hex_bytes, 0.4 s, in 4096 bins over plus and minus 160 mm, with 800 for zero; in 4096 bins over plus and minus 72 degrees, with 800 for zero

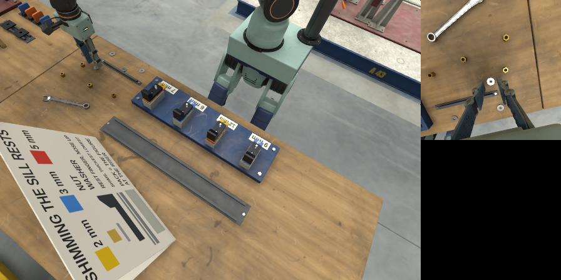R -395 648 665, 0 100 0, -84 0 55, 34. Base. Camera 689, 7 88 47, 100 -8 0

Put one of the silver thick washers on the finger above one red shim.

80080182E800800800C01800800800
